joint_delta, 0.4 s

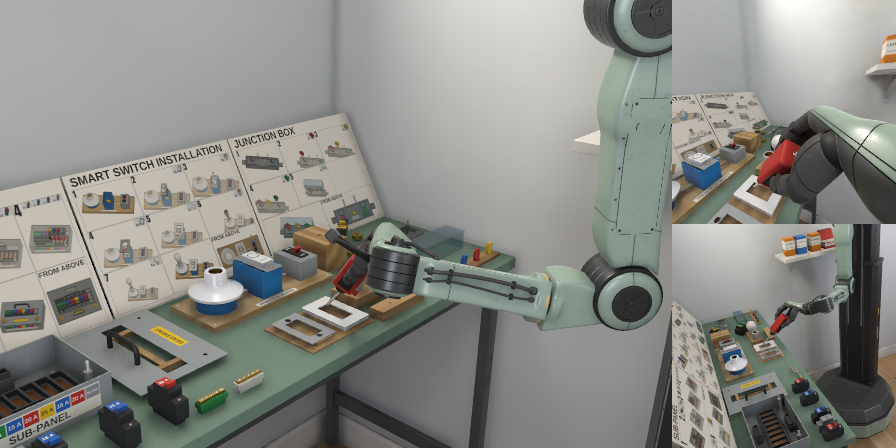R joints -12 -10 112 -72 -95 122, 462 -167 961, 50 -53 -68, -40 -84 37, 35, tips 17 26 148, 31 79 149, 8 81 148, -13 51 68. Torso joints 721. Base. Camera 292 1089 1518, 16 -92 -35, -98 -17 2

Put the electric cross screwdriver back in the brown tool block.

R455457426437525692485t507546483i496480493m499481493r500499500
